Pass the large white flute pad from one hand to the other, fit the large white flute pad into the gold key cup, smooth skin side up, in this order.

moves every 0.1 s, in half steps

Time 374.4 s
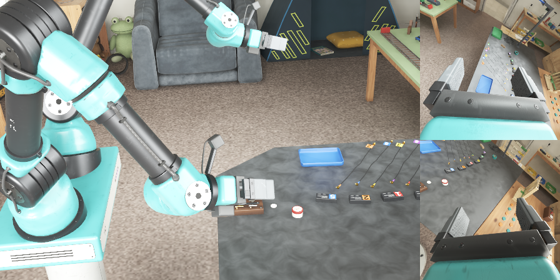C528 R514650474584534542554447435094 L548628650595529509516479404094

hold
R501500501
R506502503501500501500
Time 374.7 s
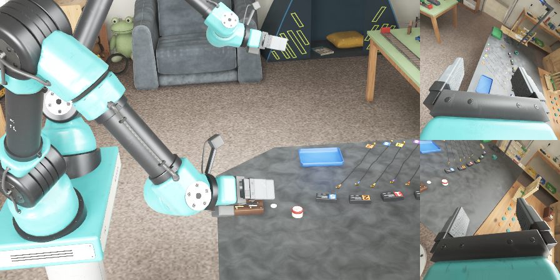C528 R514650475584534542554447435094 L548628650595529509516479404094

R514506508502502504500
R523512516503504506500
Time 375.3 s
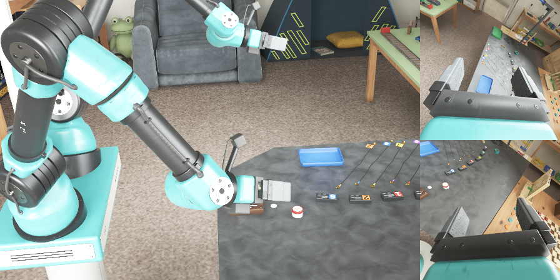C528 R524655481582541541557456430094 L548628650595529509516479404094

R556532560507508518500
R557536568510508521500
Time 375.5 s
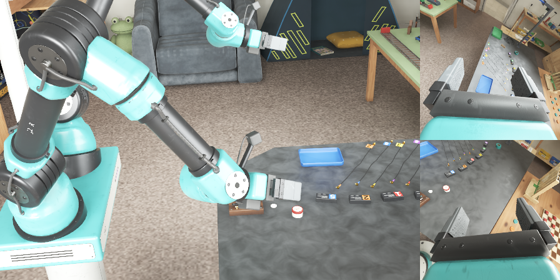C528 R530659488580545540557462427094 L548628650595529509516479404094

R557538579510510524500
R557540591509510525500
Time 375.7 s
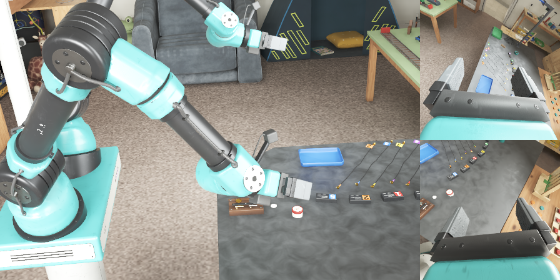C528 R537663496577551539558470424094 L548628650595529509516479404094

R552542602509510528500
R545544612508512530500
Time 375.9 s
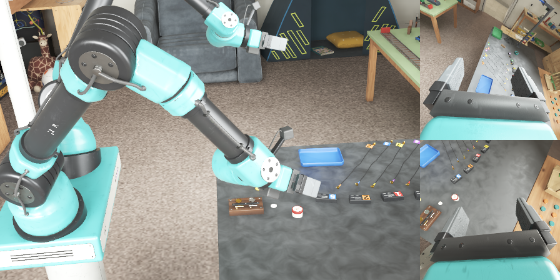C528 R542668507573557538558479421094 L548628650595529509516479404094

R536546618506512531500
R529554620505514535500
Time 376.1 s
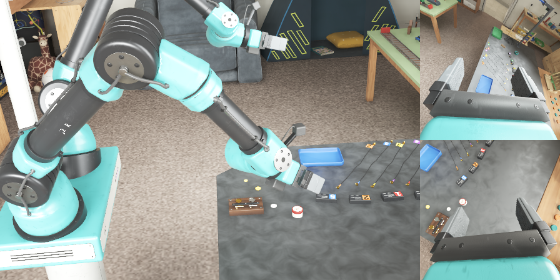C528 R547673520567565536556488418094 L548628650595529509516479404094

R521562606501520540500
R509568578497526541500
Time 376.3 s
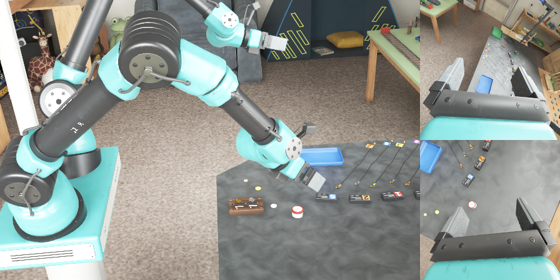C528 R549680532559574532551496414094 L548628650595529509516479404094

R500566561495528543500
R493560554492526543500
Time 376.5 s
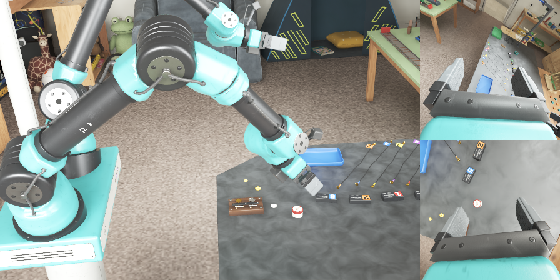C528 R549686537552581526544501410094 L548628650595529509516479404094

R484556554491526541500
R477550556492524537500
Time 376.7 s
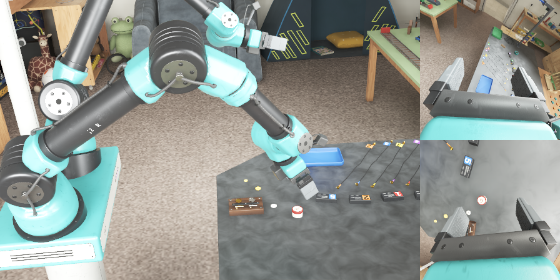C528 R547693545537591517532505405094 L548628650595529509516479404094

R473544554492522534500
R471538550491520533500
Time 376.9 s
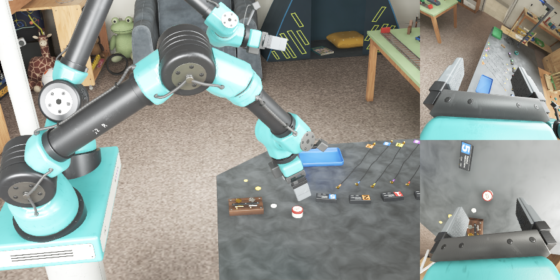C528 R544698550527596512523506403094 L548628650595529509516479404094

R471532547491518530500
R473526543492516526500
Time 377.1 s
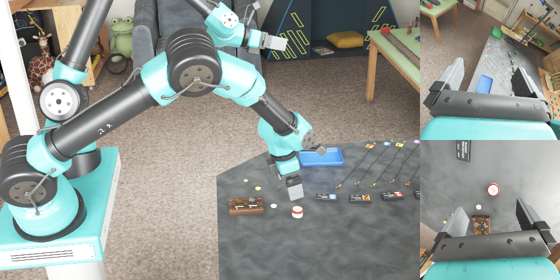C528 R541702556516598507516505401094 L548628650595529509516479404094

R472520537492512520500
R477516530493510519500
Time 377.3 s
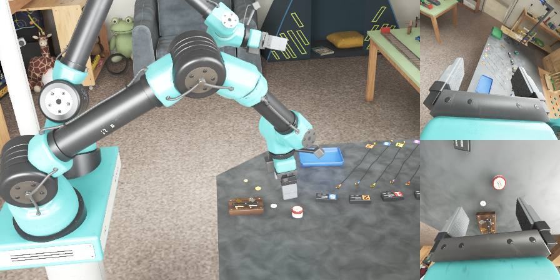C528 R538704560508600503510503401094 L548628650595529509516479404094

R482512524495508514500
R486508517496506510500
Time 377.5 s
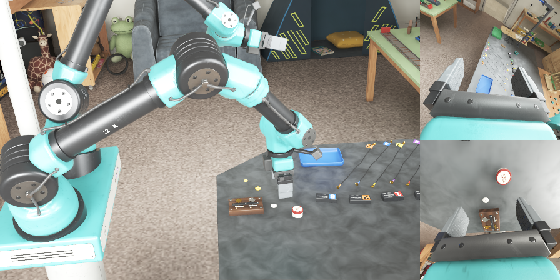C528 R536706563502600501507501400094 L548628650595529509516479404094

R492504509
R497502503
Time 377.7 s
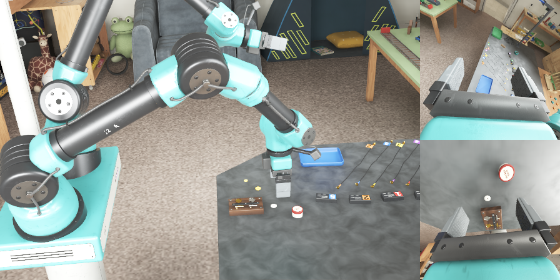C528 R535706564501600500506500400094 L548628650595529509516479404094

hold
R500500500
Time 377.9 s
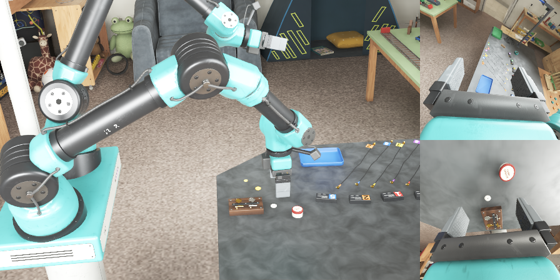C528 R535706564500600500506500400094 L548628650595529509516479404094

hold
R500502500499500501460
R501508501499500501460
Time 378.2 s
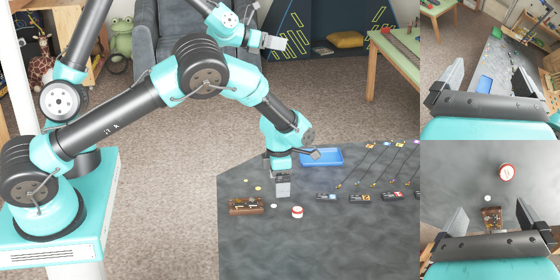C528 R535706564500600500506500400093 L548628650595529509516479404094

R502516504500500500460
R500526506500500500460
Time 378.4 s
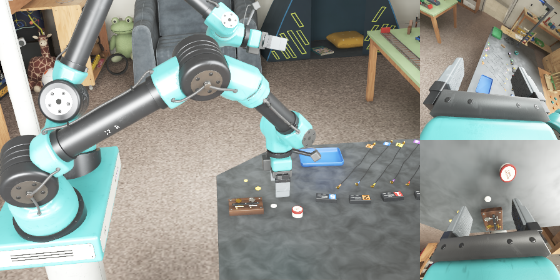C528 R535707564500600500506500400079 L548628650595529509516479404094

R500534508500500500460
R502536507500500500463
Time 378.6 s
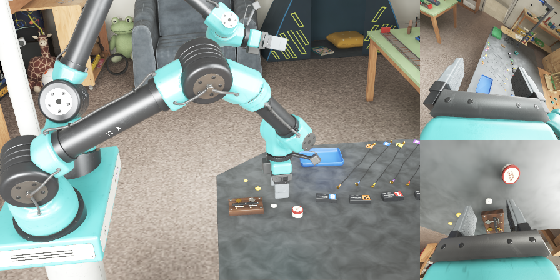C528 R535712565500600500506500400057 L548628650595529509516479404094

R502534504
R500532503
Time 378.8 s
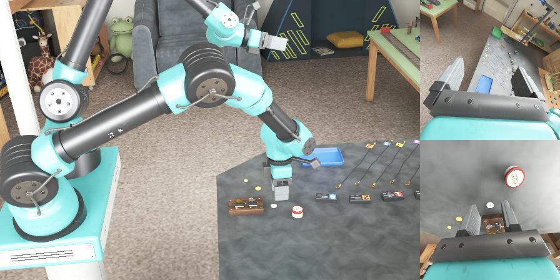C528 R535714566500600500506500400043 L548628650595529509516479404094

R500530503
R500520503
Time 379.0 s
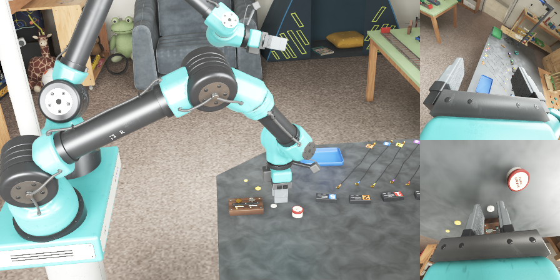C528 R535719566500600500506500400029 L548628650595529509516479404094

R500514503
R500508500
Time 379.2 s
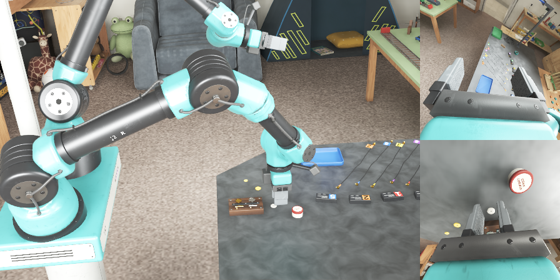C528 R535720566500600500506500400029 L548628650595529509516479404094

hold
hold
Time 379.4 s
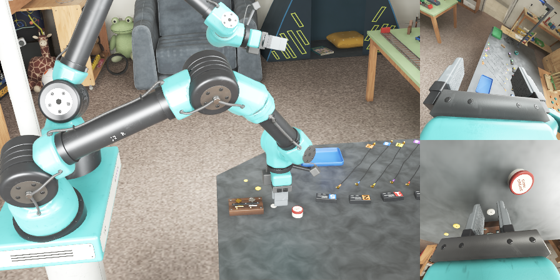C528 R535721566500600500506500400029 L548628650595529509516479404094

hold
R499508501
R496516502
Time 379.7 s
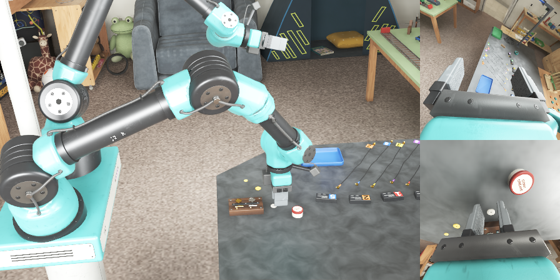C528 R535721566500600500506500400029 L548628650595529509516479404094

R497518500
R499514499
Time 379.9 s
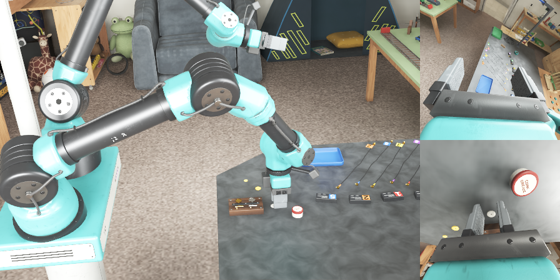C528 R535723566500600500506500400029 L548628650595529509516479404094

R500510500
R500508500
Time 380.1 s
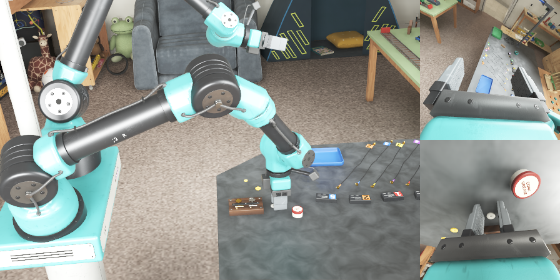C528 R535724566500600500506500400029 L548628650595529509516479404094

hold
hold
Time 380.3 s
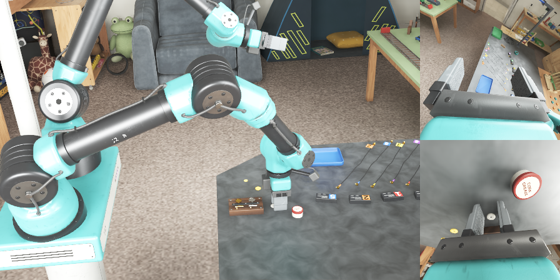C528 R535725566500600500506500400029 L548628650595529509516479404094

R500502500500500500497
hold
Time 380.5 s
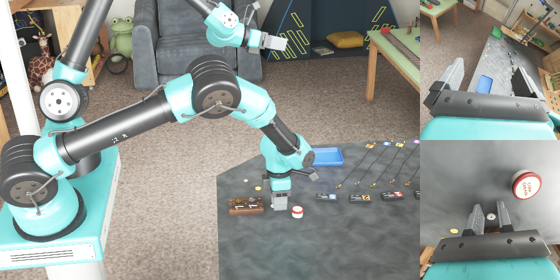C528 R535725566500600500506500400026 L548628650595529509516479404094

R500502500500500500497
hold
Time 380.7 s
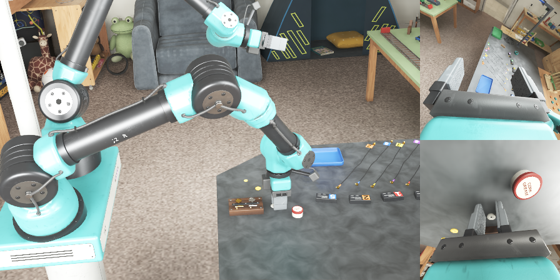C528 R535725566500600500506500400023 L548628650595529509516479404094

R500502500500500500497
hold
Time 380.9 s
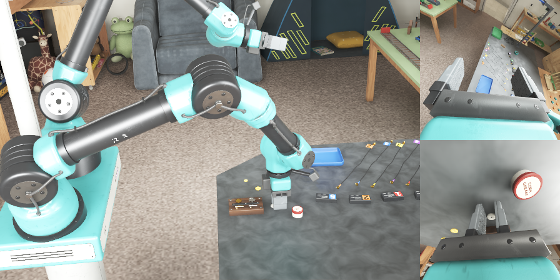C528 R535725566499600500506500400020 L548628650595529509516479404094

R500502500499500499497
hold
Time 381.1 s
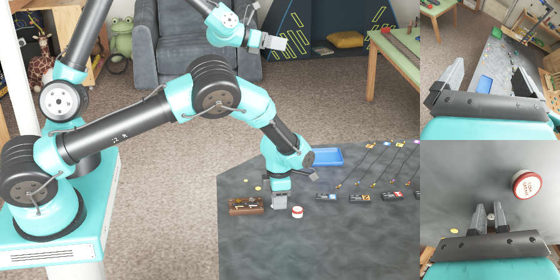C528 R535725566500600500506500400018 L548628650595529509516479404094

R500502500500500500497
hold
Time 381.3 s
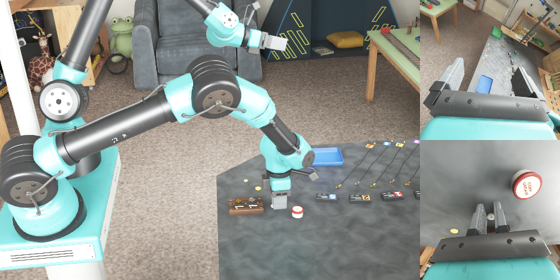C528 R535725566500600500506500400017 L548628650595529509516479404094

hold
hold
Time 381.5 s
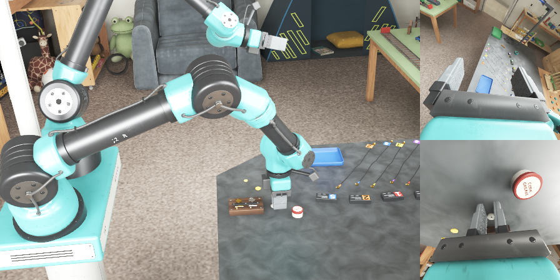C528 R535725566500600500506500400017 L548628650595529509516479404094

R500496500500500500497 L496508490506502500460
R500490500 L488518480514502500460
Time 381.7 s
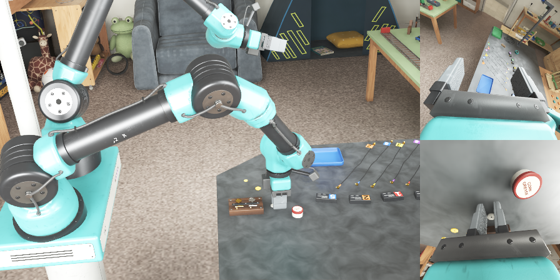C528 R535724566500600500506500400017 L547629649595529509515482403089

R500482500 L481530465524504501460
R500476500 L475538454531506499460
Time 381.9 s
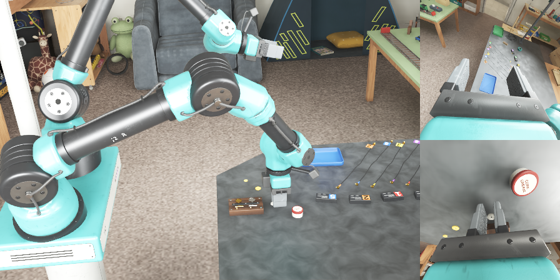C528 R535722566500600500506500400017 L545633645595528511514492401071

R499474499 L472542448535508501460
R497474500500502500500 L472544445537508499460
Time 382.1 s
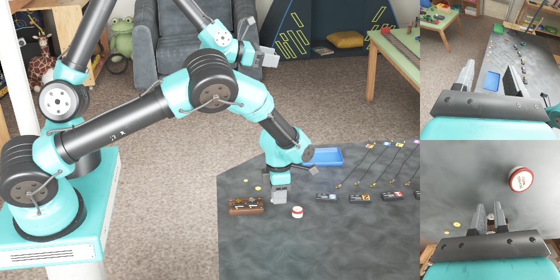C528 R535719566500600500506500400017 L542637639596526512511505401053

R496474499500504500500 L472546445537508499460
R494474500499504501500 L472546445537508499464
